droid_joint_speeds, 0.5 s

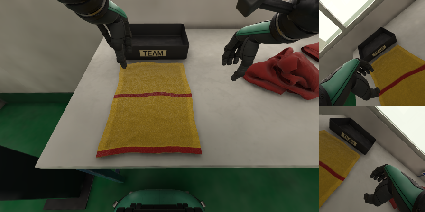R joints 3 128 26 131 -90 52 -113, 490 -199 934, -1 2 -100, 100 0 -1, 52, tips 15 15 124, 21 81 125, 4 83 125, -12 84 122, -27 86 109. L joints 113 46 -75 122 69 -94 73, 507 90 963, 0 -2 -100, -100 0 0, 52, tips 15 -15 124, 21 -81 125, 4 -83 125, -12 -84 122, -27 -85 110. Torso joints 131. Base. Head 0 38. Camera 205 0 1153, 58 0 -81, 0 -100 0

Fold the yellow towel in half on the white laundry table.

[-0.43, 0.25, 0.37, -0.01, -0.21, 0.01, 0.48, 0.41, -0.001, -0.006, -0.001, 0.000, 0.000, 0.000, 0.000, -0.002, 0.000, 0.000, 0.000, 0.000, 0.000, 0.000, 0.000, -0.10, 0.26, -0.09, 0.19, -0.09, 0.17, 0.01, 0.40, 0.000, 0.006, -0.001, 0.000, 0.000, 0.000, 0.000, 0.000, 0.000, 0.000, 0.000, 0.000, 0.000, 0.000, 0.000, -0.001, 0.000, 0.000, 0.000, 0.00, 0.00]
